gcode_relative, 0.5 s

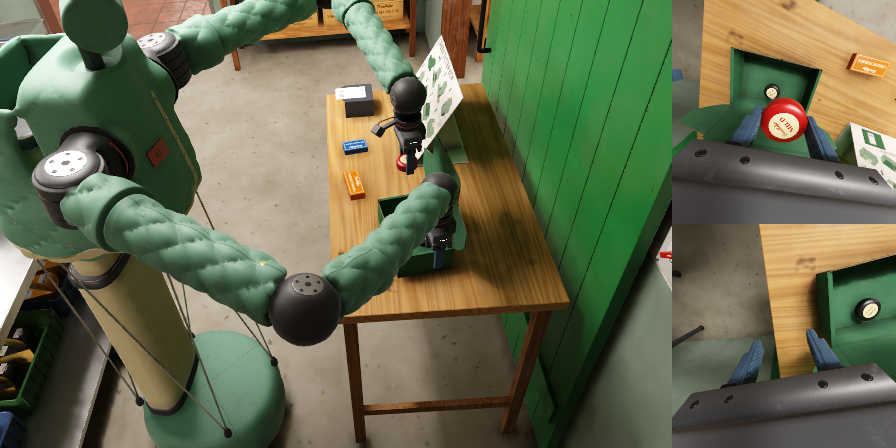R 796 -35 191, 0 0 -100, -29 96 0, 60. L 718 200 293, 0 1 -100, -29 96 1, 57. Base. Camera 748 -1007 1263, -14 70 -70, 99 13 -7

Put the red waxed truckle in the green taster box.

T1 G91 G1 X0.1 Y0.9 Z-0.1
T2 G91 G1 X-1.6 Y-28.1 Z-133.6 A0.0 B0.0 C0.0 S54.7
